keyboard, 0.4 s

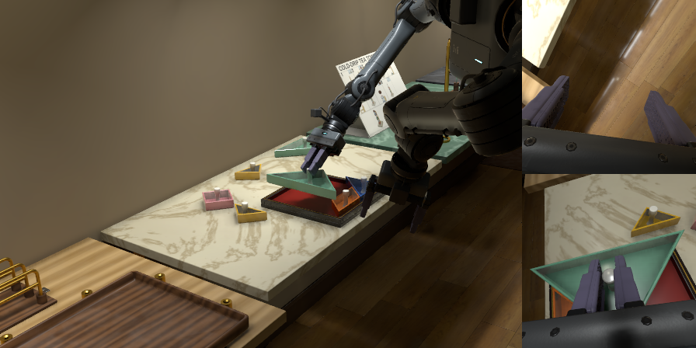R 107 641 1691, -55 61 -57, -72 -1 69, 17. L 240 571 1206, -17 93 34, 93 27 -25, 94. Base. Camera 770, -2 36 93, 100 4 0

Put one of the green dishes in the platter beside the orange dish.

R> d2 f24 w9 q1 x17
